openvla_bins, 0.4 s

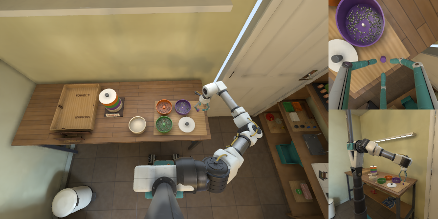R 313 -15 1201, 1 42 91, 92 -35 16, 47, tips 0 -30 200, 26 15 199, -26 15 199. Base. Camera 1167, -1 -41 -91

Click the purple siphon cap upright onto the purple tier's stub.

124 133 146 128 128 128 57 128 133 128 124 126 128 132 126 128 128 128 128
